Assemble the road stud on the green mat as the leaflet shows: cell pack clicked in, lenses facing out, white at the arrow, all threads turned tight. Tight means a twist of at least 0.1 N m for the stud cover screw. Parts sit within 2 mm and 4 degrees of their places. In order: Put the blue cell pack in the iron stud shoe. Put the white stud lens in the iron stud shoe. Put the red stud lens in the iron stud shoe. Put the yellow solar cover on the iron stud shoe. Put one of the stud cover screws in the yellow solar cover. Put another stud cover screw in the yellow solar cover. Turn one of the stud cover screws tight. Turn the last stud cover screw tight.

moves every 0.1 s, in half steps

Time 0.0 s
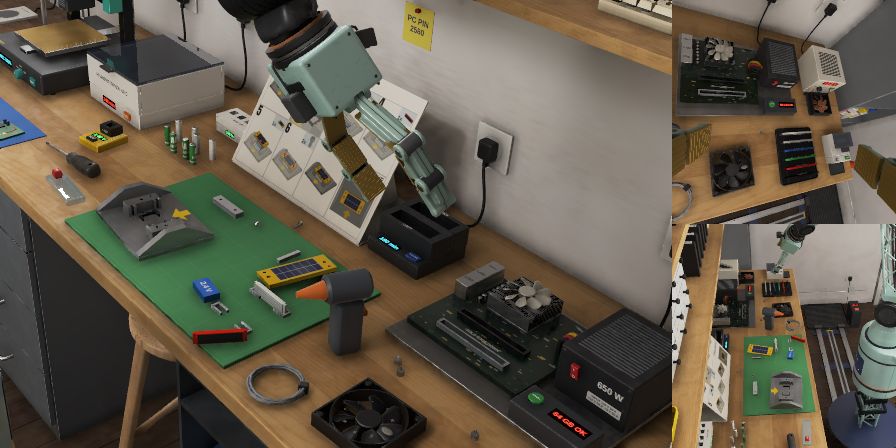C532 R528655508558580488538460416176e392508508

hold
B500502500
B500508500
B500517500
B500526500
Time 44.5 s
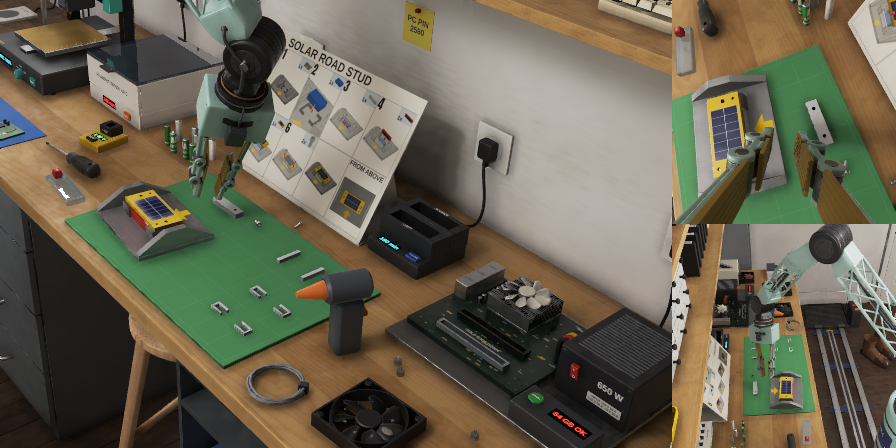C532 R452724636475593527596521520028e399554605

R604498519467550492500
R603500518469552489500
R603504518473554487500
R602508519474554485500
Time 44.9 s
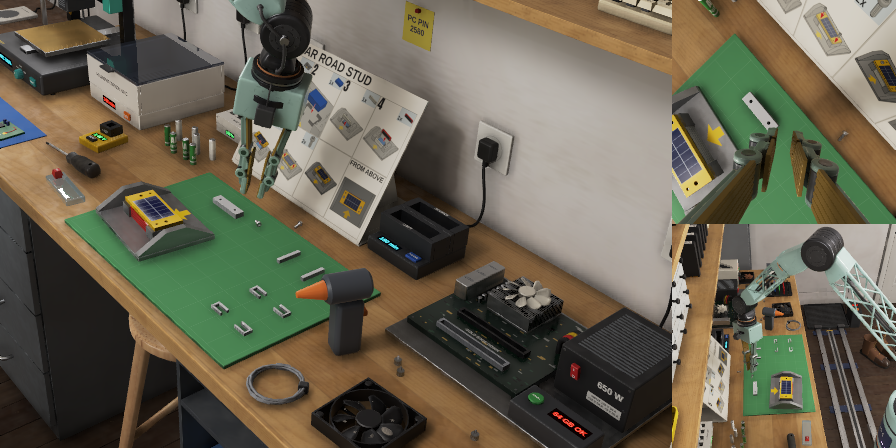C532 R470723639484598515597518485020e402558614

R599522518476554484500
R591534516479552485500
R574534513483546485500
R556530510489534486500
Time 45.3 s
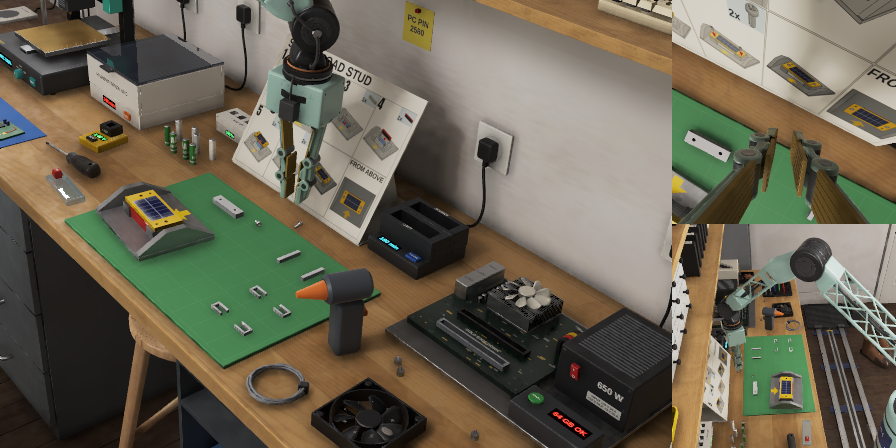C532 R491728643495600503584506445020e408567621

R528518504494518490500
R511506503497506492500
R500500500
hold
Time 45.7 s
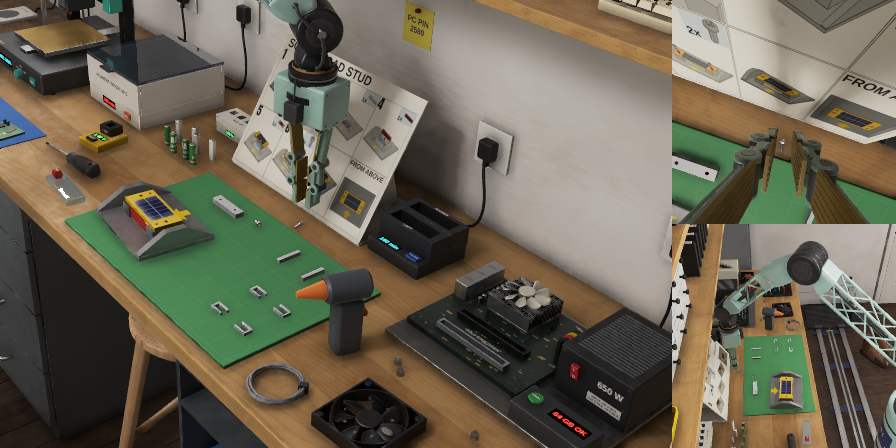C532 R495730643499600500579501439020e409568623

hold
hold
R500524500
R500548500500502500500
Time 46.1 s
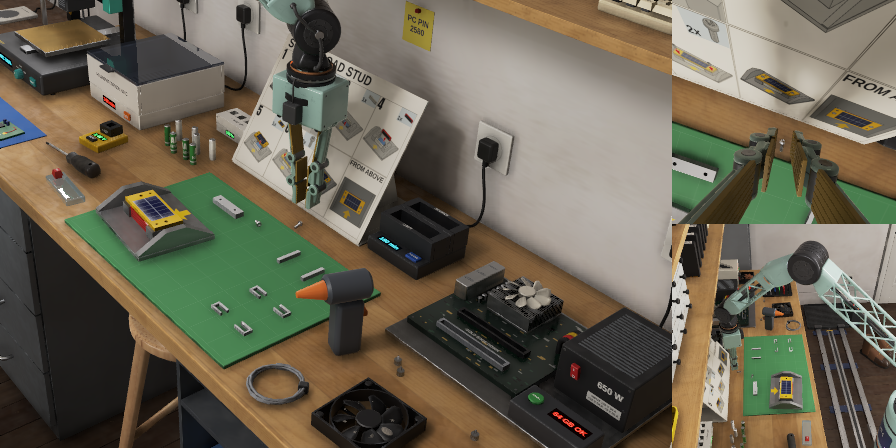C532 R495731643500600500579500439020e409569623

R499558498
R499546498
R500526500
hold
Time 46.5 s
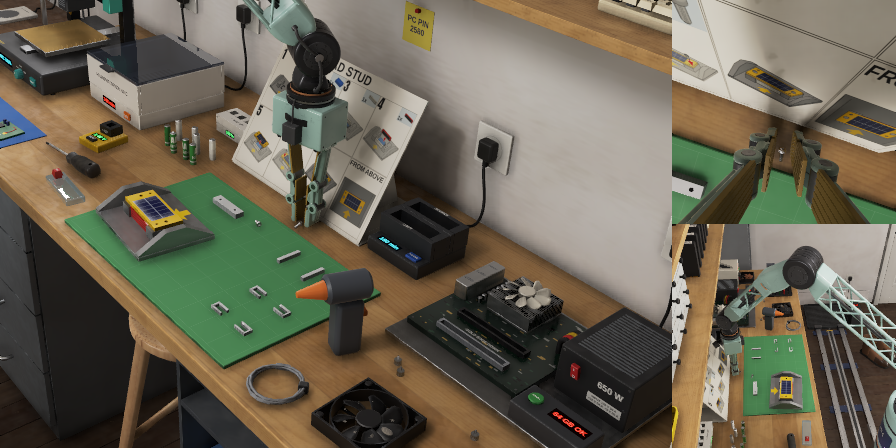C532 R495741643499600500579500438020e413574624

R500502500
hold
R500502500
hold
R500500500500500500480
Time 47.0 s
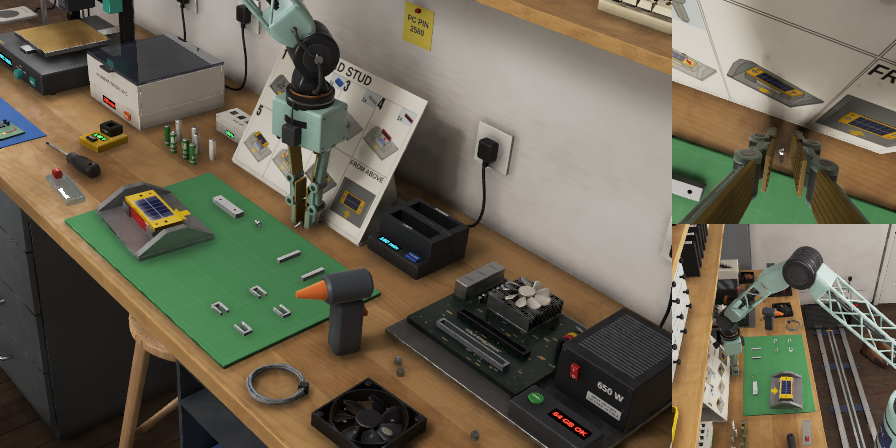C532 R495742643500600500579500438020e413574624

R500500500
hold
hold
hold
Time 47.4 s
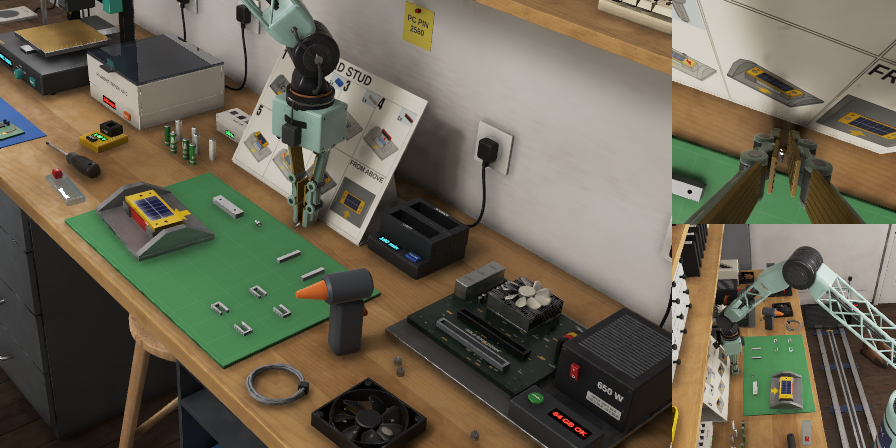C532 R495742643500600500579500438010e413574624

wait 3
R497496499
R488470496507492503500
R478444491514484508500
R463432483526474512500
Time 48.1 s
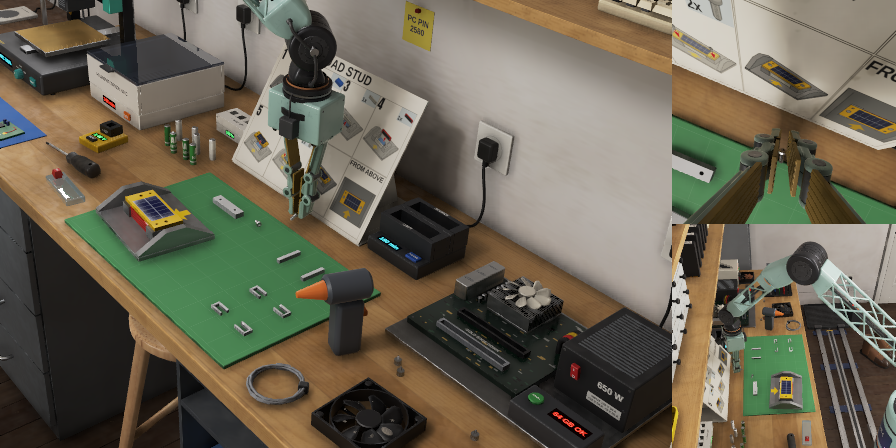C532 R492734642498600505583505444010e410570621

R452440480536470515500
R440458476543468516500
R434470473546470516500
R430484471549472514500
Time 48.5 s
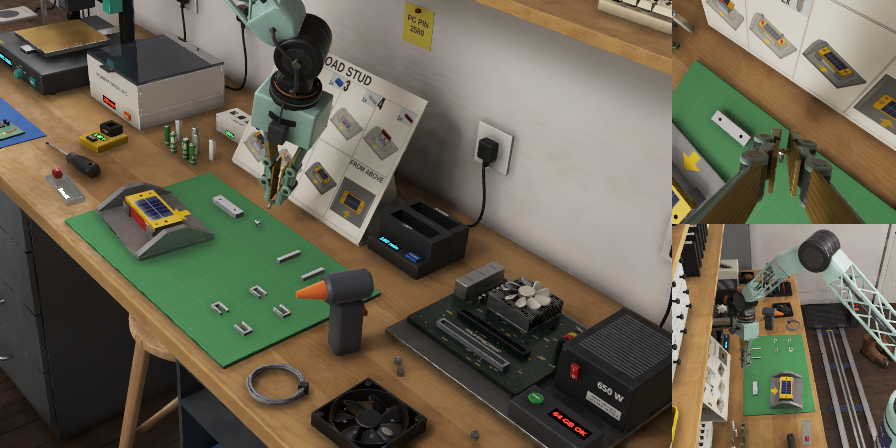C532 R479727637486595529592523467010e407563607

R427488470554474511500
R426492469557478504500
R426492469558484499500
R423490468561490495500
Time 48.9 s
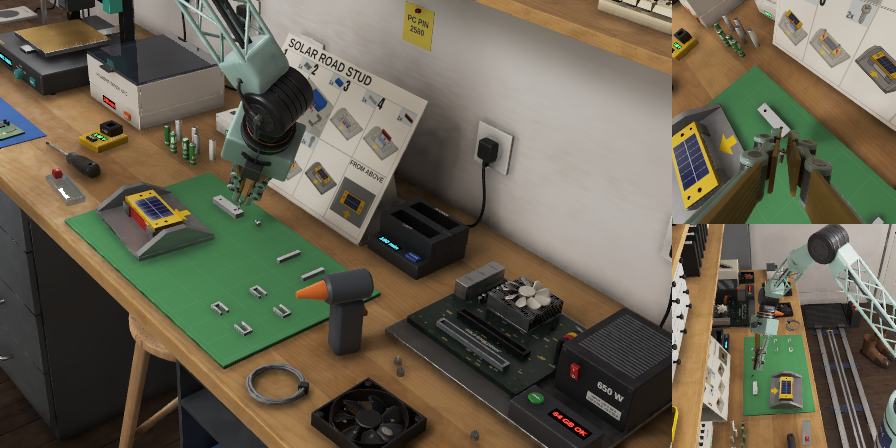C532 R464725631480578559595531491010e409564588

R423490468562496489500
R425492467561502485500
R425492467558510480500
R423494468556518477500
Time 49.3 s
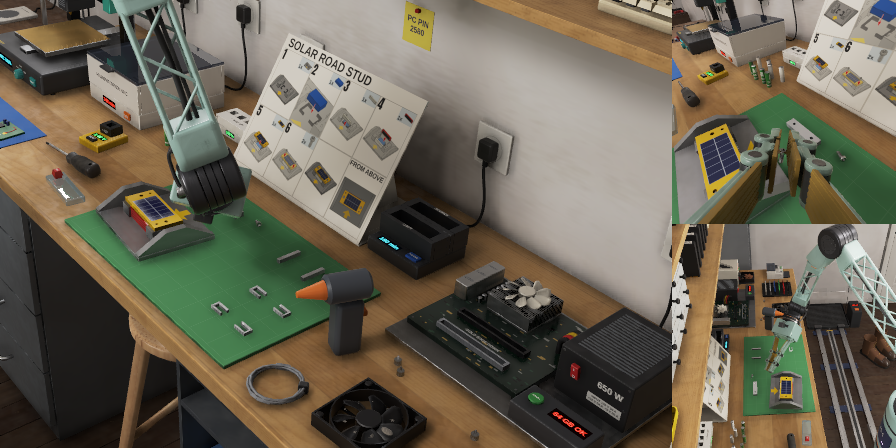C532 R449723625492551585598519497010e410570566

R422498466552526474500
R425506467545534474500
R430512468536538475500
R437514471524538478500
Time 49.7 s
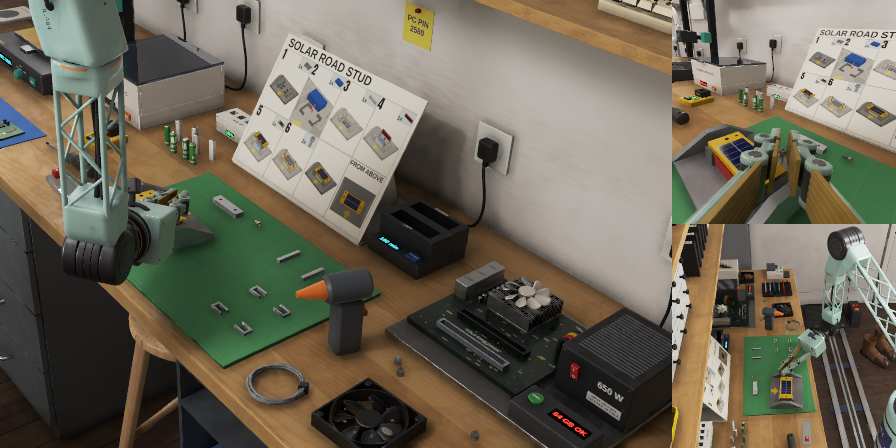C532 R434725618524525594597503475010e413583542

R453512478514530484500
R474506488507514493500
hold
hold
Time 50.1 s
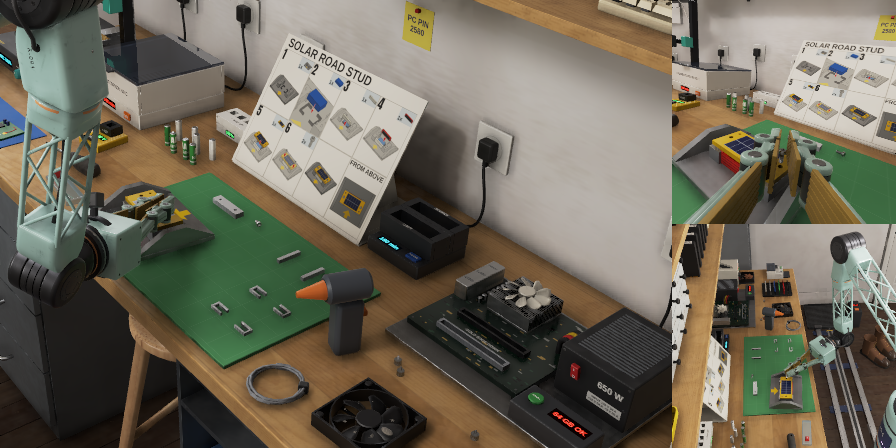C532 R429726616534518592594500465010e414593532

hold
hold
hold
hold
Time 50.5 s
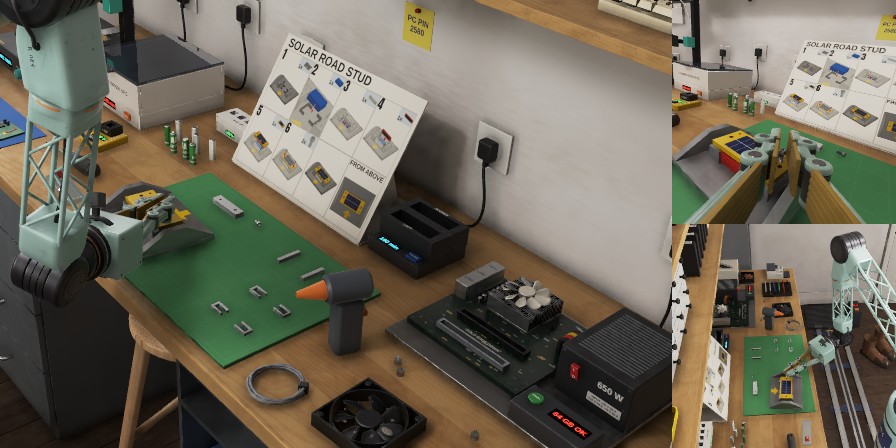C532 R429726616534519592594500465010e414593532

hold
R498500501498498497500
R498502501497496492500
R498504501497498492500
R498508501
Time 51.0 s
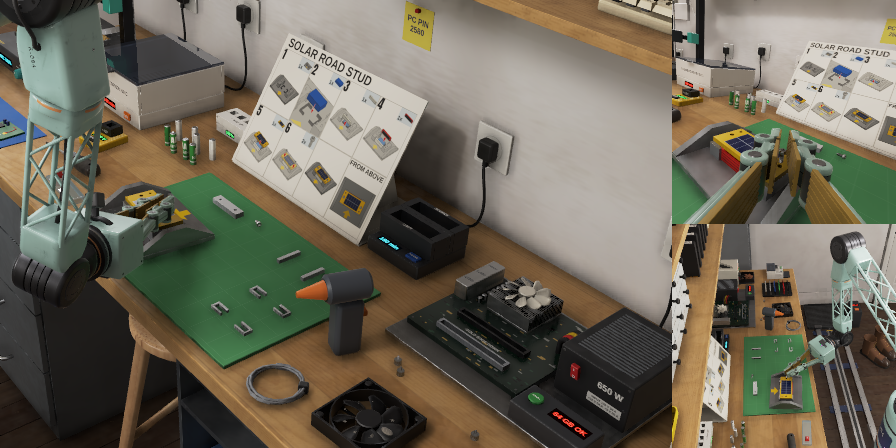C532 R429726616533519592594496467010e414593532

R498510501500500500500
R500510500
R500510500
R500508500
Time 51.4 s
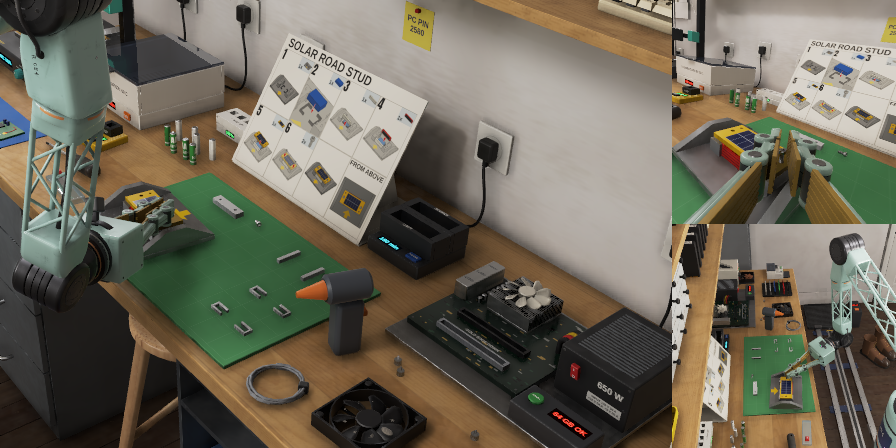C532 R429728616533518593594496467010e415595531

R500510500
R500508500
R500510500
R500508500
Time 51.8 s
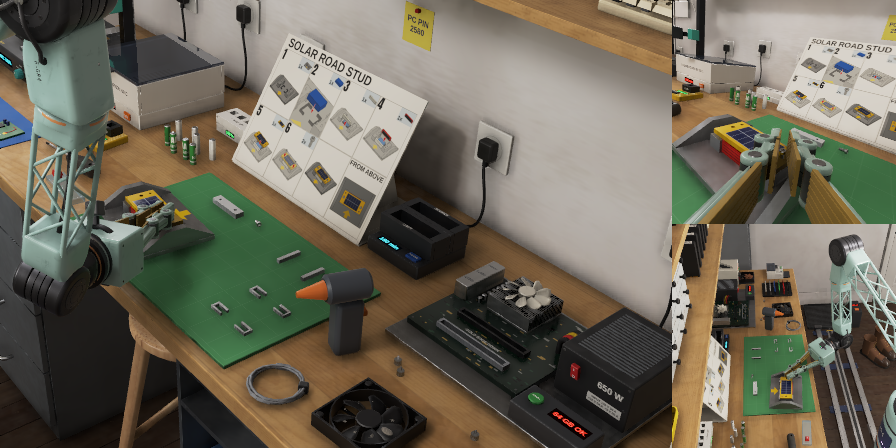C532 R429730616533519592594496467010e416597531

R500506500
hold
R500502500
hold
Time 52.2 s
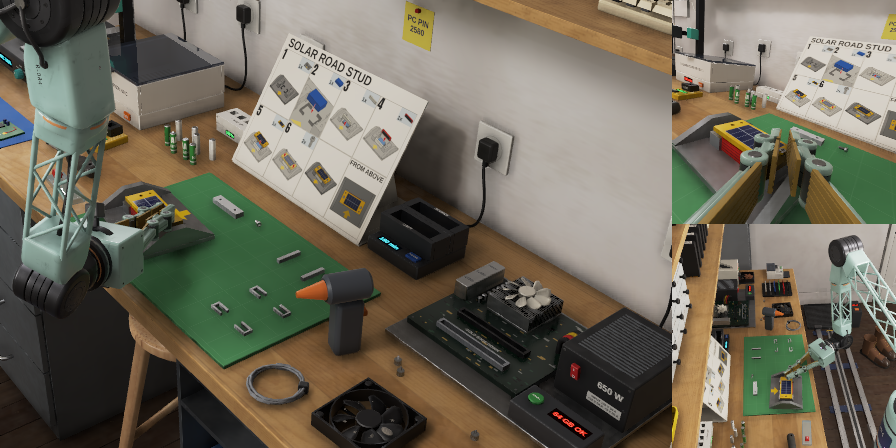C532 R429731616534518592594496467010e416598531

R500500500500500500500
hold
hold
hold
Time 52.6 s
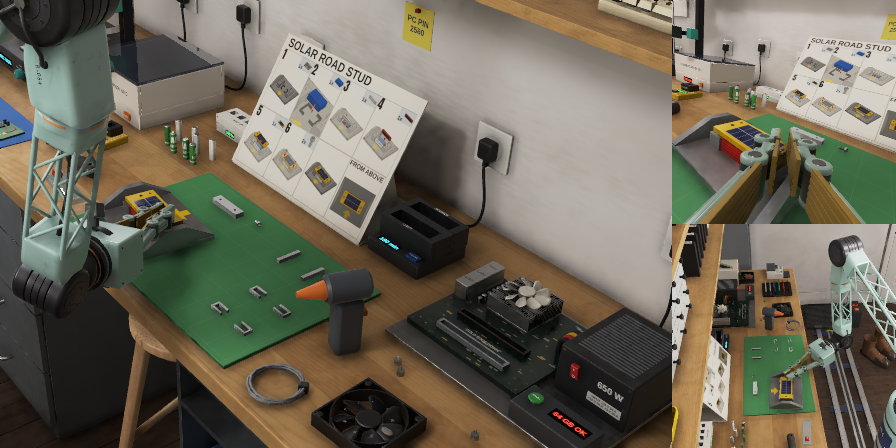C532 R429731616534518592594496467010e416598531

hold
R500500500500500500512
hold
hold
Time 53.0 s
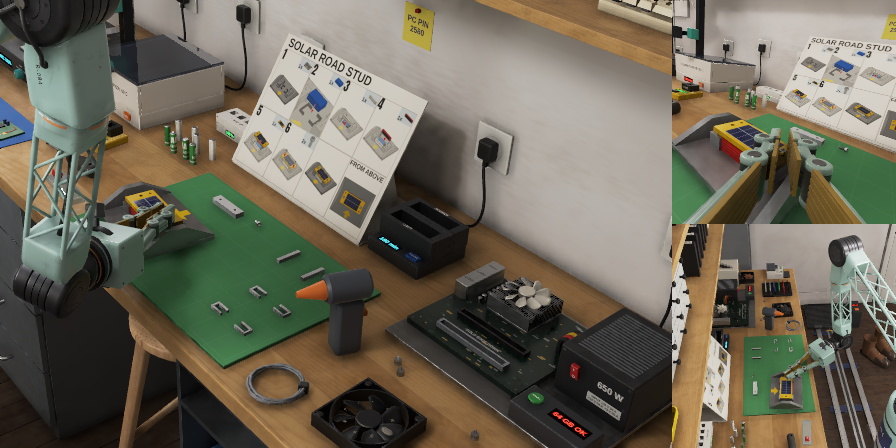C532 R429731616533518592594496467015e416598531

hold
hold
hold
R501490502498496497500
R504472502493490488500
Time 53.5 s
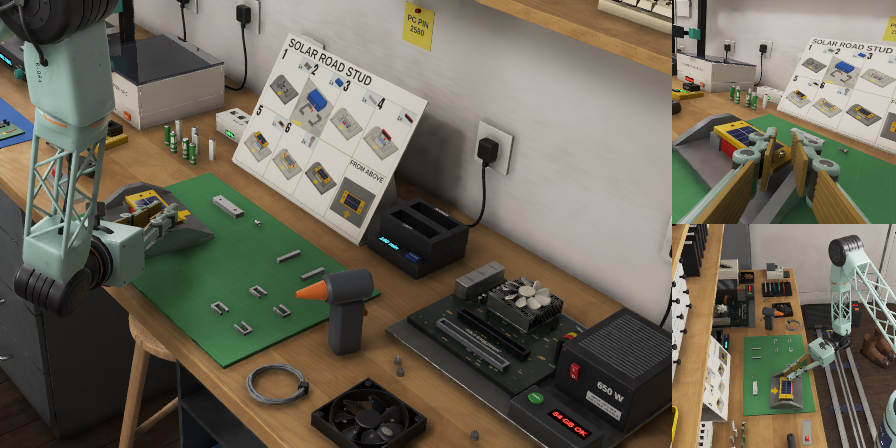C532 R429729617532519593595494468022e416597531

R509462504485480476500
R516468507478470464500
R520478509475464457500
R521484508474462455500
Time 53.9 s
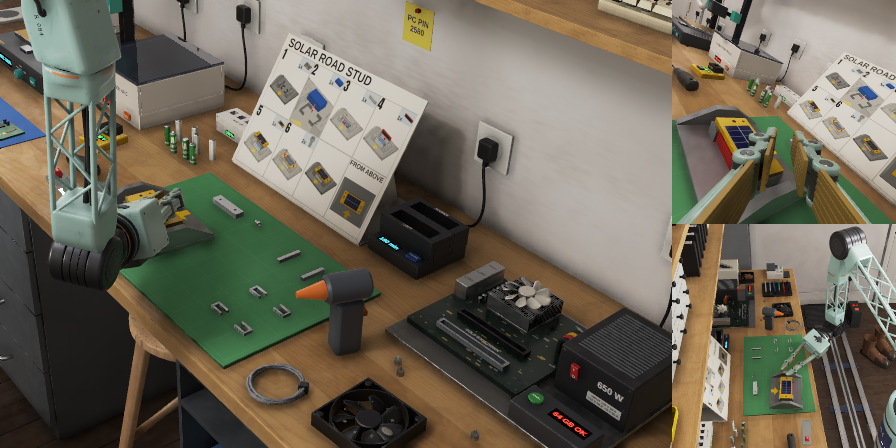C532 R432723618518526595594466492022e412584539

R521486508474462455500
R524490508474460455500
R525494510474460455497
R525496510475460457500
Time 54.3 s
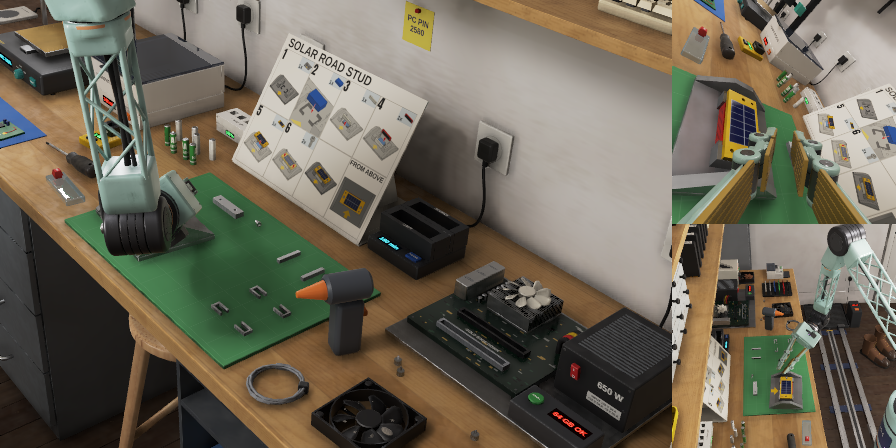C532 R437721619501540592575439525022e409574550

R526498512476460458500
R527498509478458457500
R527498509478456457500
R528498511478458457500
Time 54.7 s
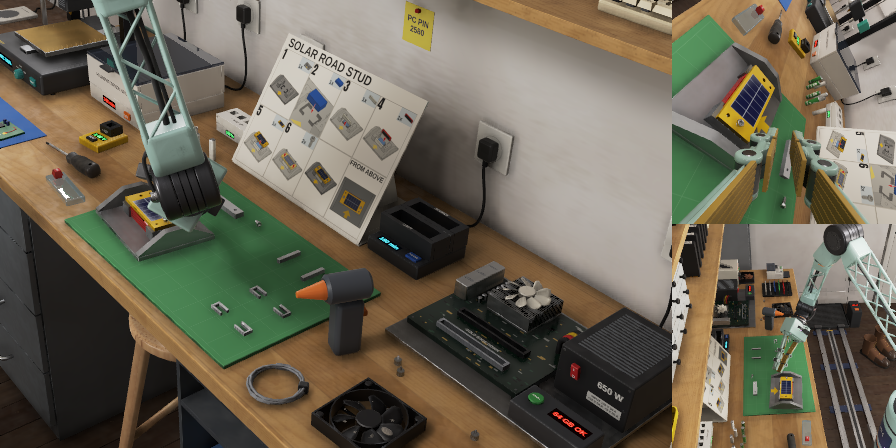C532 R442721621488554583542427554019e407567561

R528498511476456458500
R528500511477454460500
R530498510478454462500
R528498511480454461500
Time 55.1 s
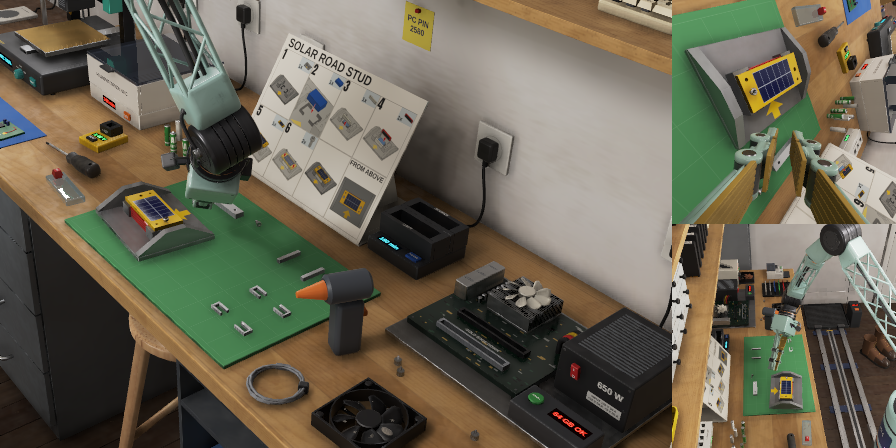C532 R448721623480570569500430571019e405561573

R528498511480452461500
R531498511481452462500
R531500511479450463500
R530500510480450465500
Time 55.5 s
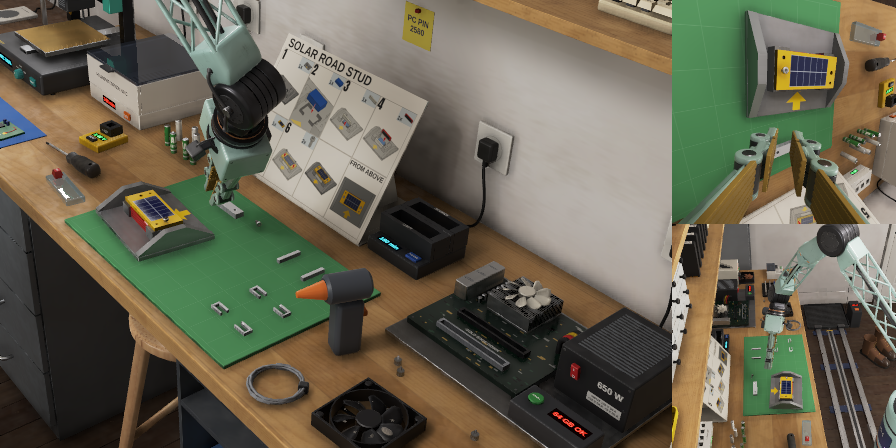C532 R454720625479581554462442572019e402556585

R529498512480448465500
R530498510481448467500
R531502511481446470500
R530504510481446470500
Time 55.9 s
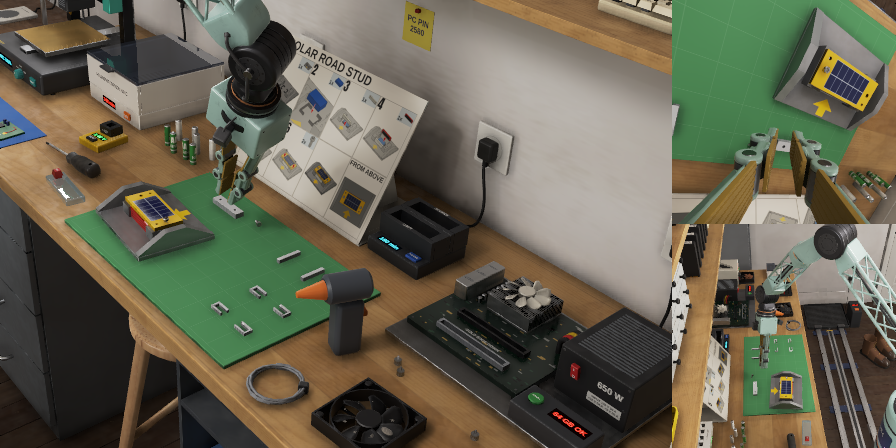C532 R461720628482592534422466552019e399553596

R529506512482444471500
R525510510483444473500
R529516508482442476500
R527520509481442477500
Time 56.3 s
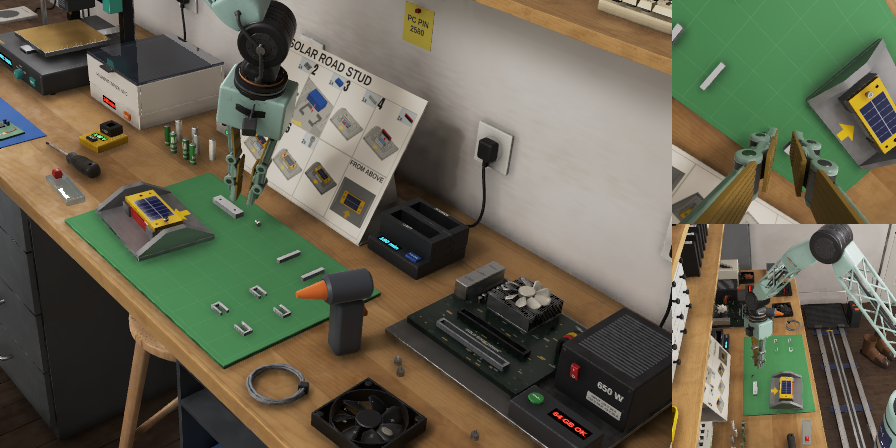C532 R467723629489598517403486517019e398552605

R525520510482442478500
R524524508483442480500
R523524507484444482500
R519522507486452485500
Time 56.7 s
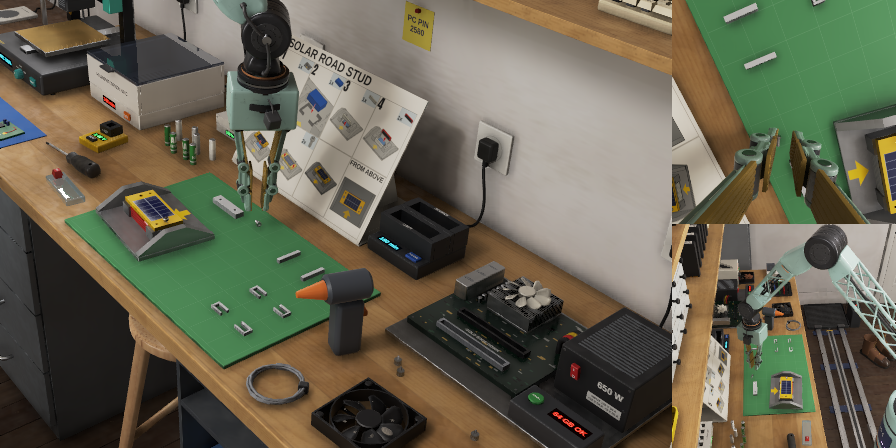C532 R472727631497600504403498478019e398554613

R513514506489466490500
R506508501494482494500
hold
hold
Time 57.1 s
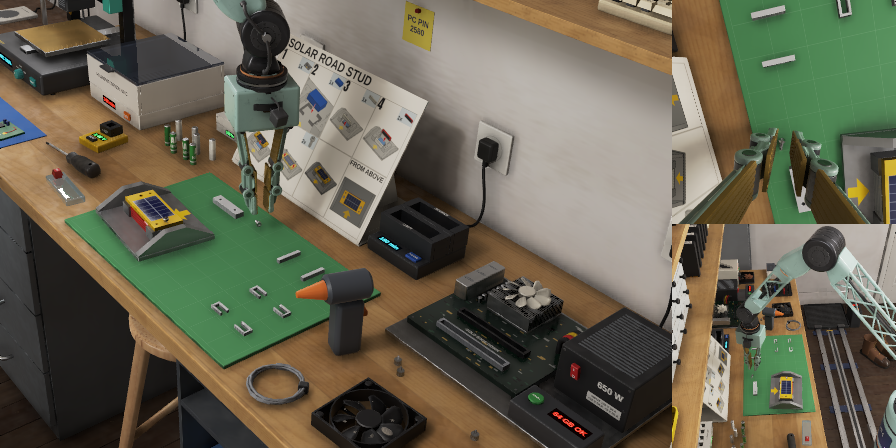C532 R473728632500600500406500466019e398554617

hold
R502526499500498500500
R503548501500496500500
R503560501
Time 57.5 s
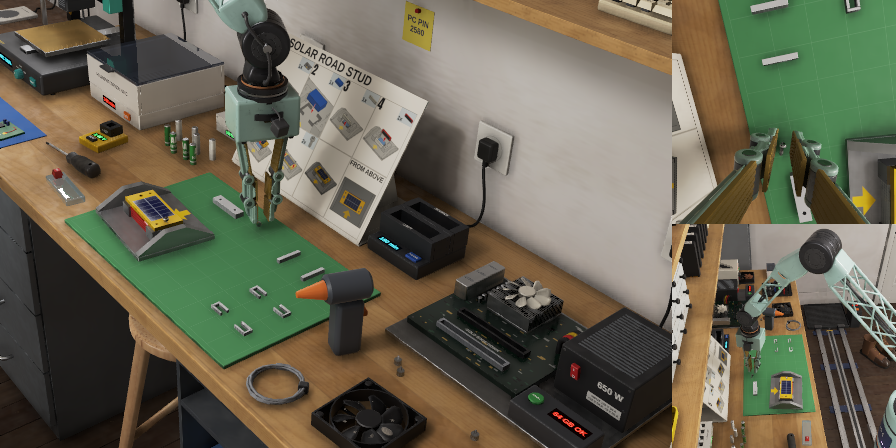C532 R474735632500600500406500465019e401557617

R500544500
R500526500
hold
R500502500
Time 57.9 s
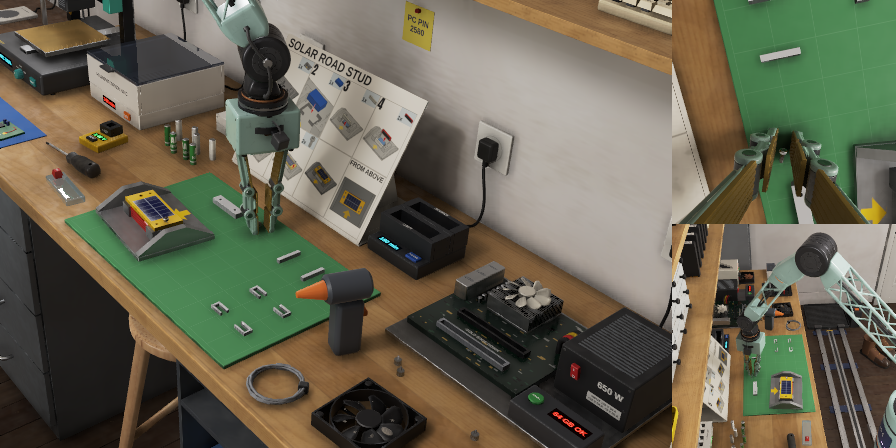C532 R474740632500600500406500465019e404561618

hold
hold
hold
R500500500500500500481
hold
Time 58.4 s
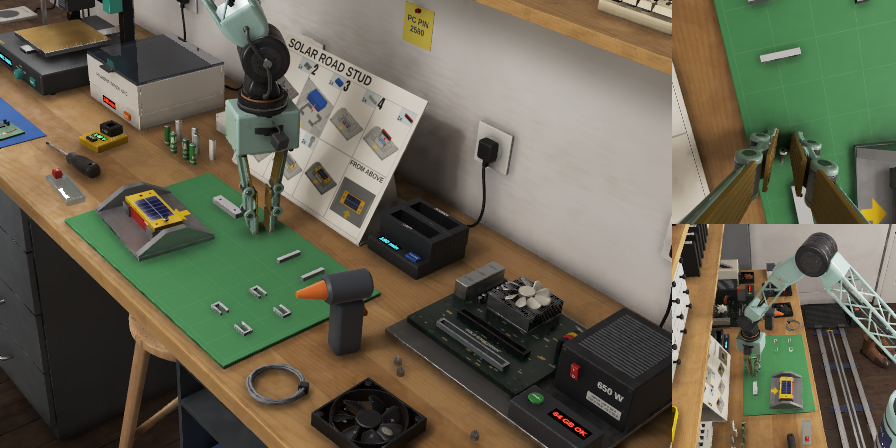C532 R474740632500600500406500465019e404561618

hold
hold
hold
hold
R498496501500502500500
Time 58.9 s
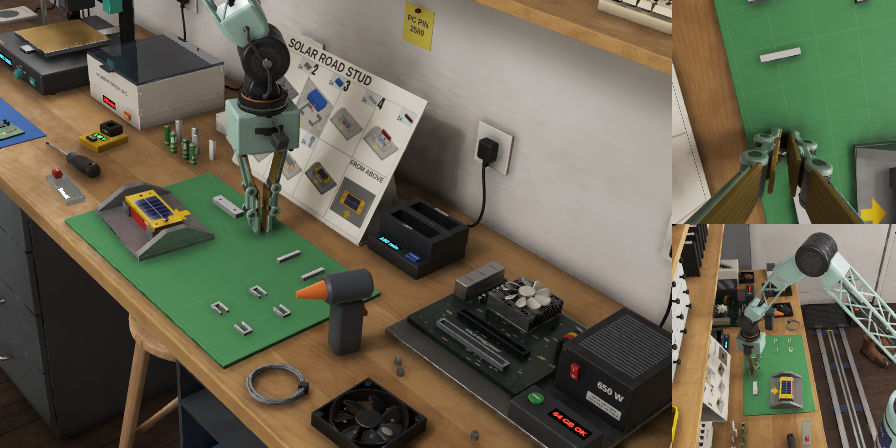C532 R474740632500600500406500465010e404561618

R494474502500512504500
R487450501501526509500
R478440502501544516500
R473446505501556521500
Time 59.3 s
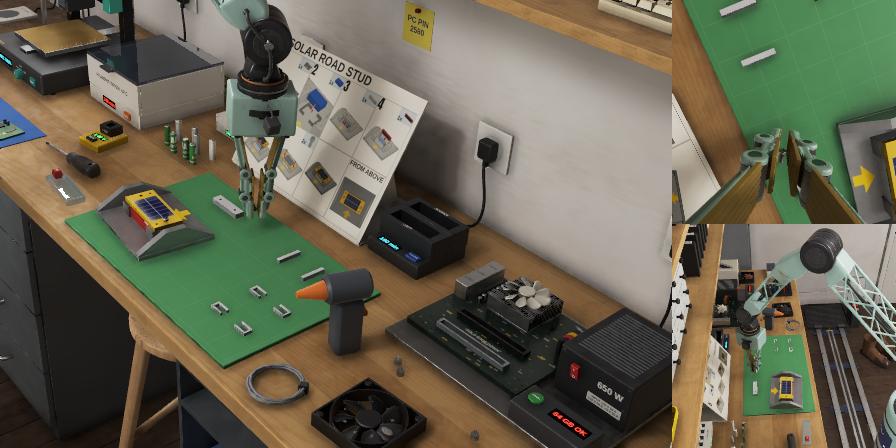C532 R470730632494600501401494487010e400557617

R468458506500562526500
R461462506498560530500
R456474509497560533500
R450482510495558536500
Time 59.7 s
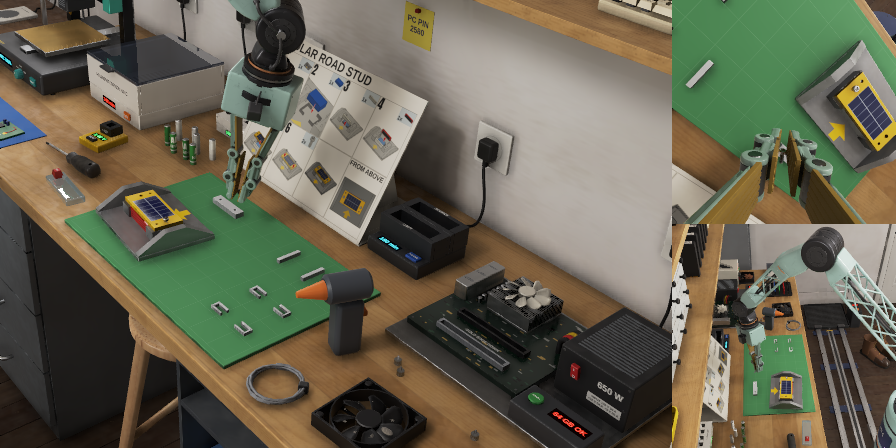C532 R462723634477597505408477530010e400556615

R445490511493556538500
R443494510491556541500
R440496509489554542500
R443496510488552545500
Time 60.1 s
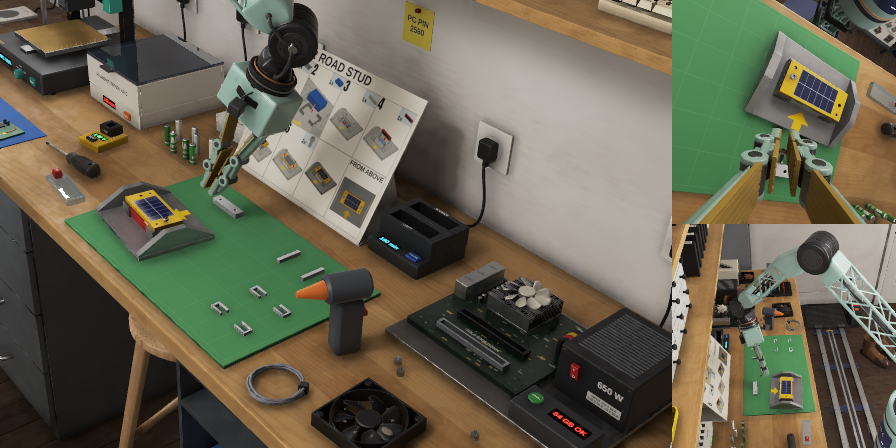C532 R450722636456589511435460564010e405561614

R443494510487550546500
R444494509483548548500
R443494510481546549500
R443496510480542551500
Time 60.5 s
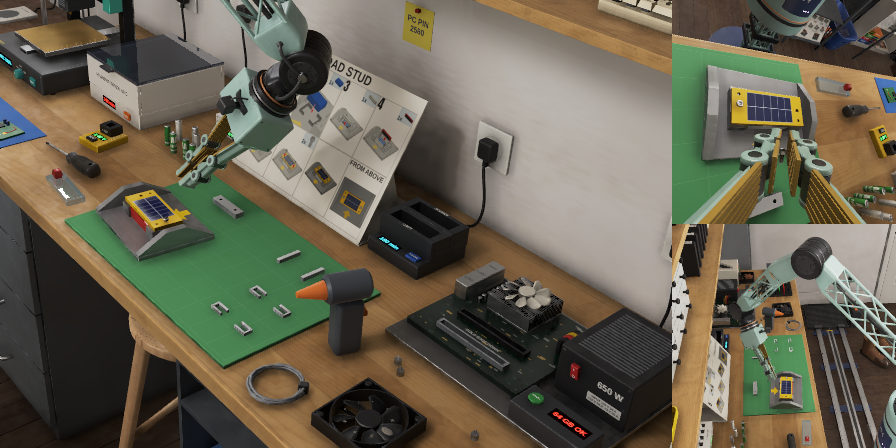C532 R440720638438577518469456584010e412570612

R444498509479540553500
R447502510477538554500
R449510509477534557500
R451516509475530558500
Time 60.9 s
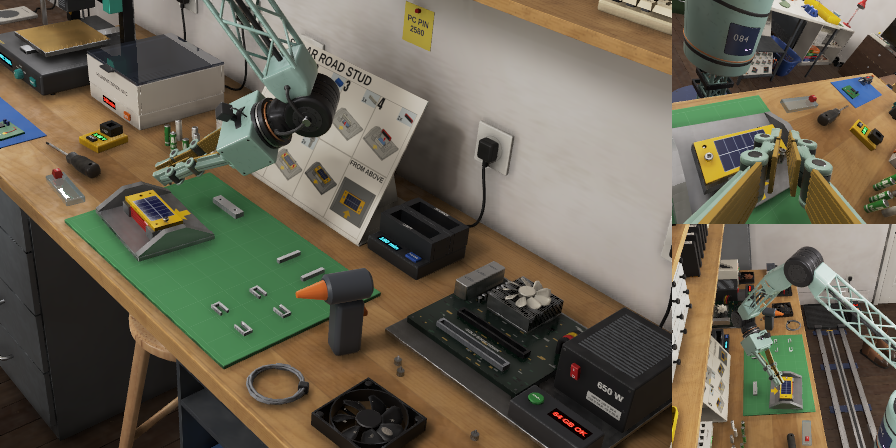C532 R428721640419552526511470595010e421582610

R456522509475528561500
R459526507475524561500
R463524505477518554500
R470520505483512544500
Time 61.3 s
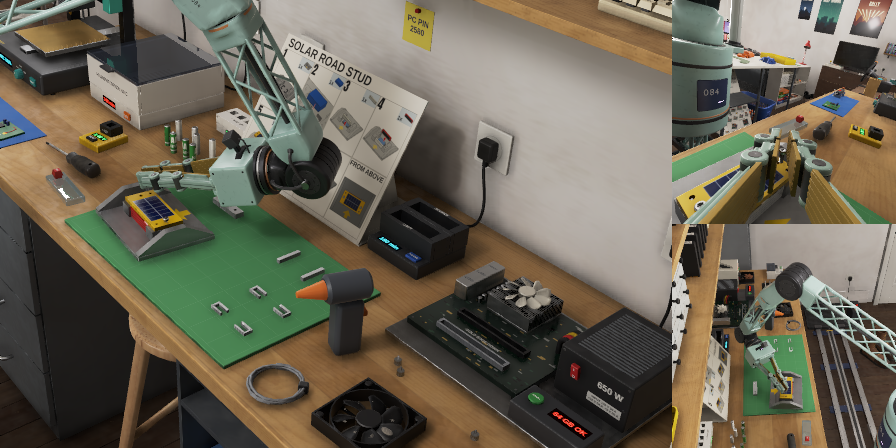C532 R420725641408524532532496595010e432603608

R481512503490508525500
hold
hold
hold
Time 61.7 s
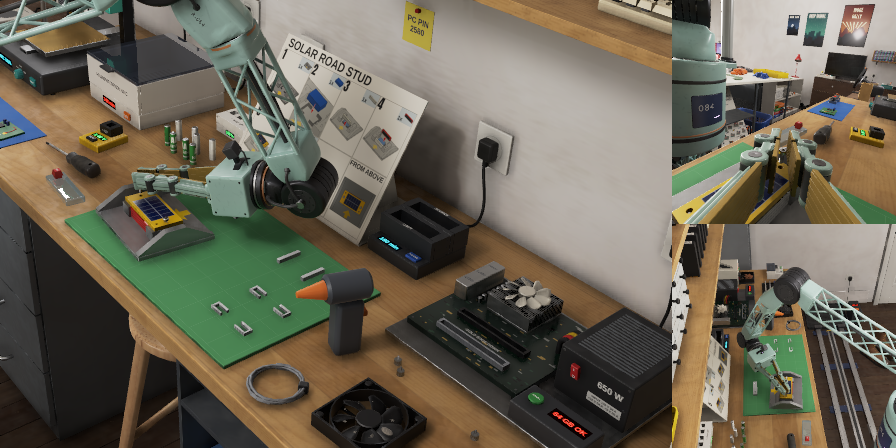C532 R418726642408519534534501594010e435610608

R500502500
R500506500
R502510499502498499500
R502512499
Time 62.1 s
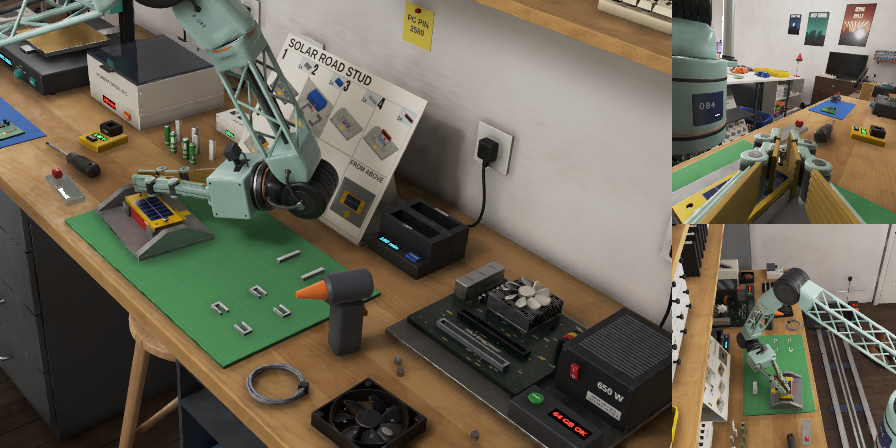C532 R419727642408519533534500594010e435611608

R500510500
R500508500
R500508500
R500508500
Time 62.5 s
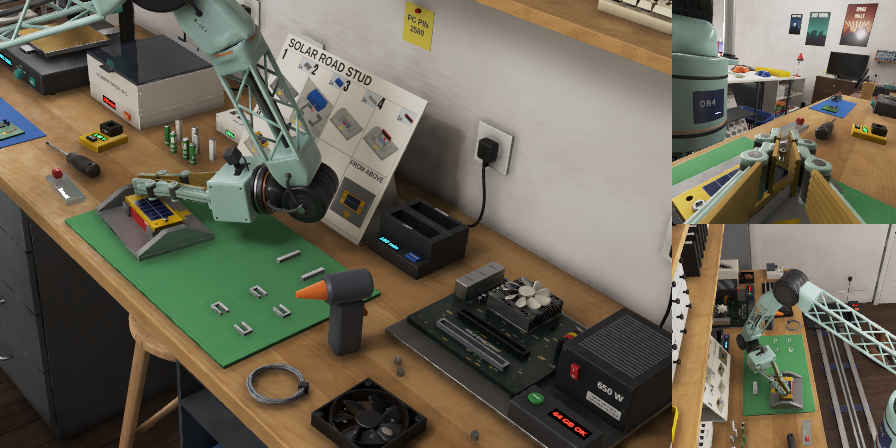C532 R419729642407519533533500594010e435612608

R500510500
R500508500
R500508500
R500504500
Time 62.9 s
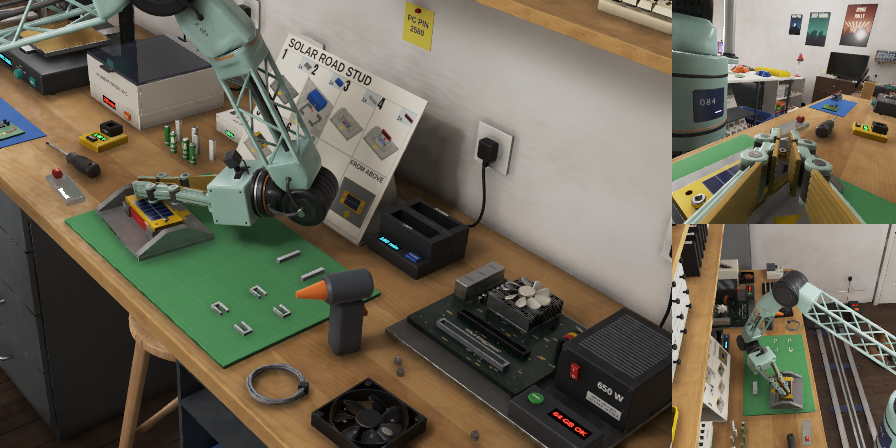C532 R419731642407518533533500594010e436614608

hold
hold
R500500500
hold
hold
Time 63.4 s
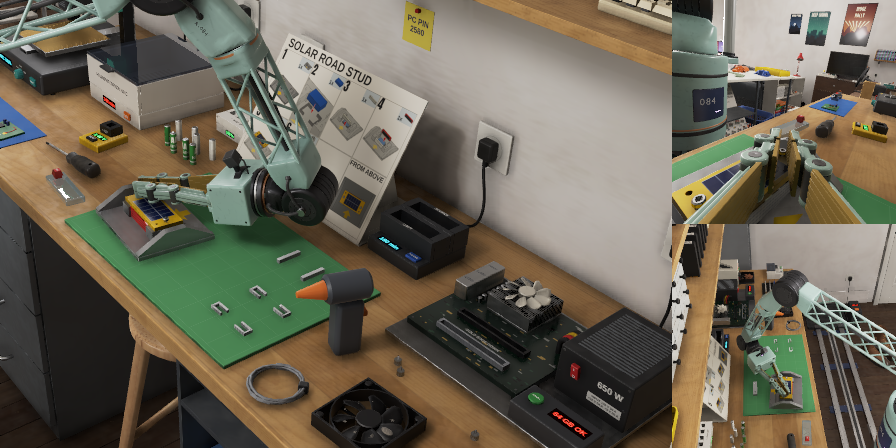C532 R419731642407519533534500594010e436614608

hold
R500500500500500500512
hold
hold
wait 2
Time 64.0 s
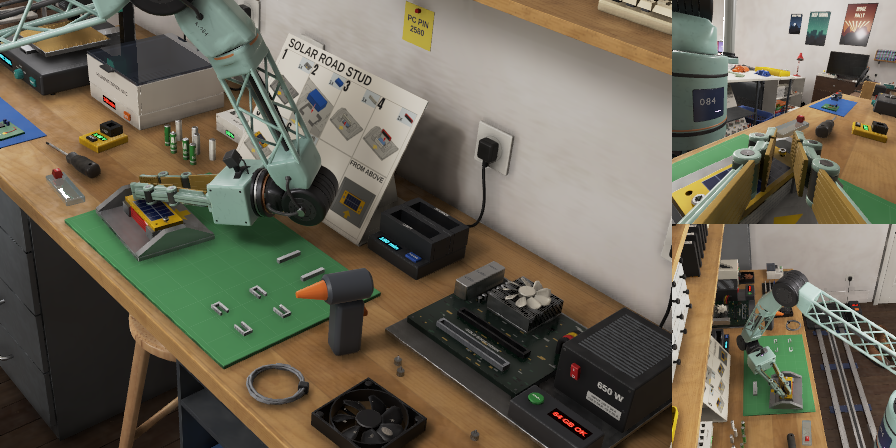C532 R419731642407519533534500594022e436614608

hold
R500494500500500496500
R500478500498498485500
R497468499496494472500
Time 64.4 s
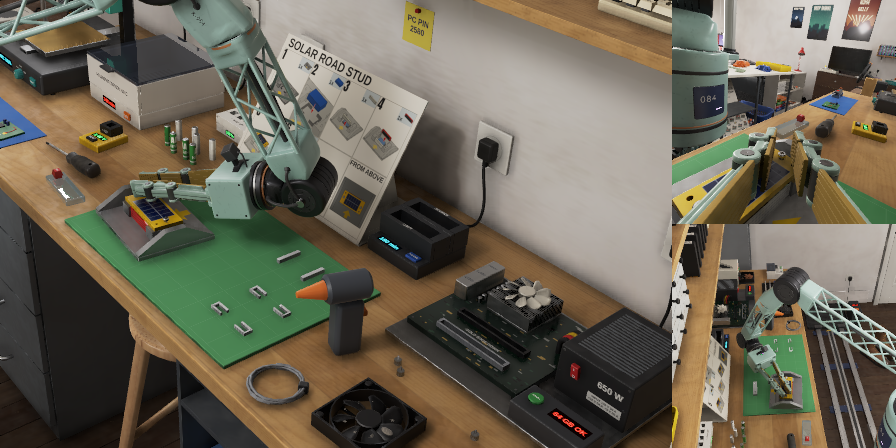C532 R419728642409524532533498594022e434610608

R494476499496488455500
R494490499495482447493
R493496500496478441500
R494498499495476439500
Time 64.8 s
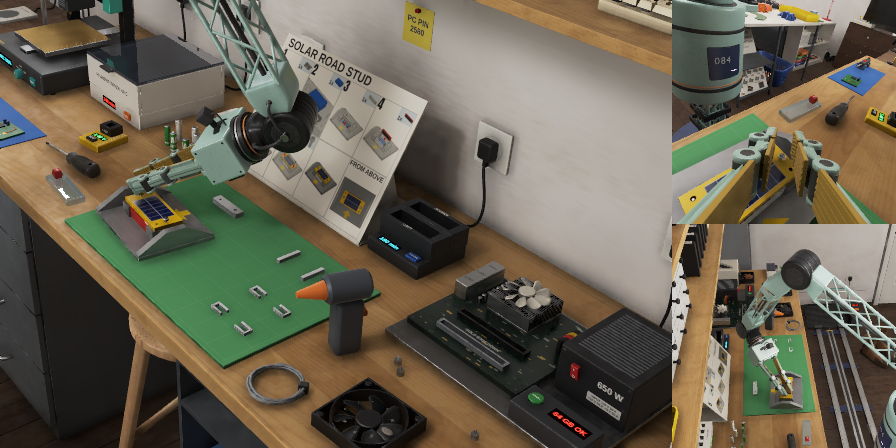C532 R417726641420555522520490598022e422584613

R492498498497472438500
R493496497497468438500
R492496498498466440500
R492496498499464442500
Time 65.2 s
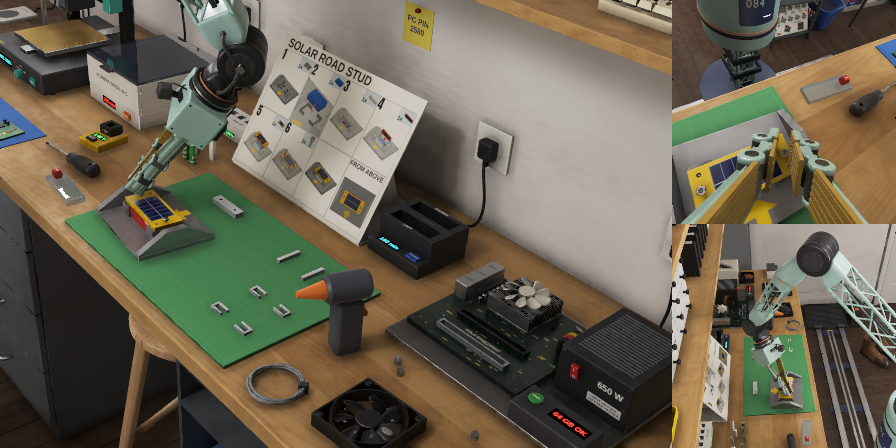C532 R415726641445583507494487599015e402559620

R490496499500462443500
R490496499501460445500
R490496499503458448500
R490496499504458450500
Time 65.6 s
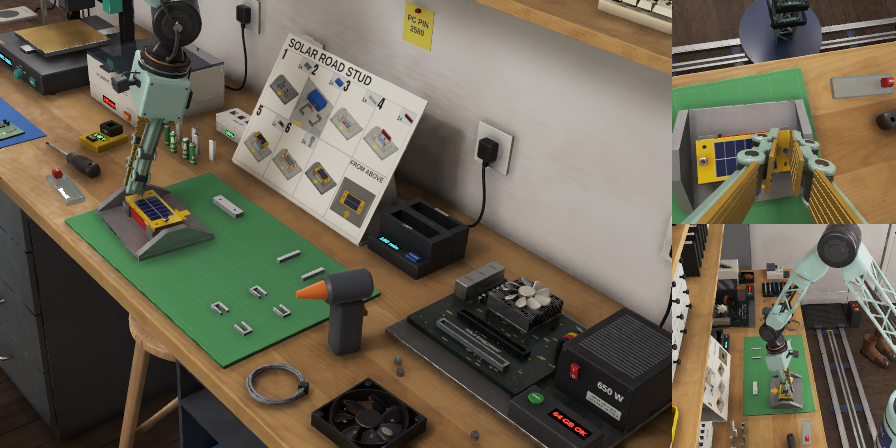C532 R413726641478598499462492592015e381541624

R490496499505460455500
R491496501504466462500
R496498500502480477500
hold
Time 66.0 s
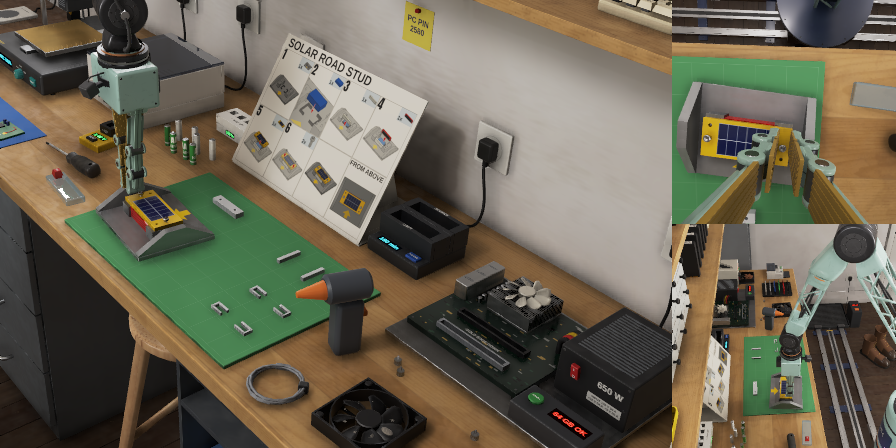C532 R412725641501600500444500583015e368532625

hold
hold
hold
R500516500
